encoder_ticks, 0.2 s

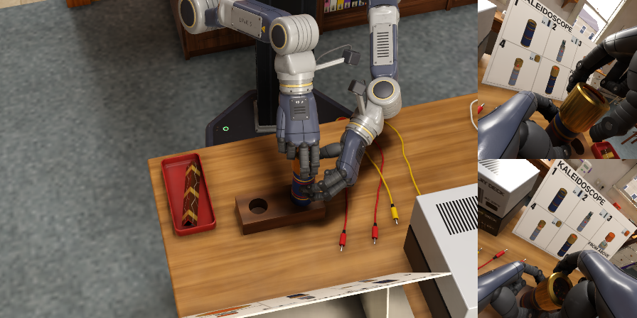R joints -9 36 -25 77 -5 -79 32, 578 -13 170, -1 0 -100, 100 2 -1, 61, tips 15 9 124, 24 85 125, 6 85 125, -9 40 63, -22 39 57. L joints -14 15 9 61 77 -33 -12, 580 -14 97, 17 -91 -37, -98 -18 0, 35, tips 15 -21 124, 24 -70 126, 6 -72 125, -10 -43 56, -22 -42 51. Torso joints 648. Base. Camera 1470 -126 1311, -62 -1 -79, 4 100 -4
1942,2462,1765,2928,1995,1144,2414,61,15,9,124,24,85,125,6,85,125,-9,40,63,-22,39,57,1885,2220,2147,2746,2924,1674,1909,35,15,-21,124,24,-70,126,6,-72,125,-10,-43,56,-22,-42,51,648,0,0,2048

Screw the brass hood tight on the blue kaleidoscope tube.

2022,2465,1761,2926,2214,1210,2062,61,15,9,124,24,85,125,6,85,125,-10,40,65,-22,39,58,1885,2220,2147,2746,2923,1673,1909,21,17,-56,112,22,-54,121,6,-54,118,-10,-43,56,-22,-42,51,648,0,0,2048
